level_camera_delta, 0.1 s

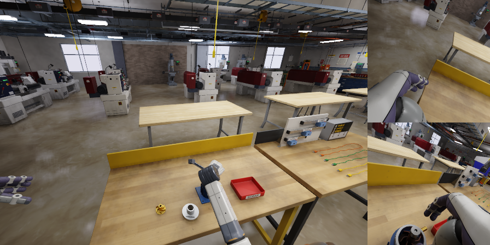R 153 580 617, -2 91 42, 60 -32 73, 50, tips 15 14 124, 24 79 126, 7 79 125, -10 40 66, -21 39 59. L -440 329 285, 61 58 53, 72 -14 -68, 96, tips 15 12 123, 21 -106 124, 4 -106 125, -13 -107 122, -28 -104 102. Base. Camera 1643, 0 40 92, 100 0 0

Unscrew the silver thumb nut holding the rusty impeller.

R507495505500503500499t500500500i500500500m500501500r500500500l500500500 L500500499 B500500500
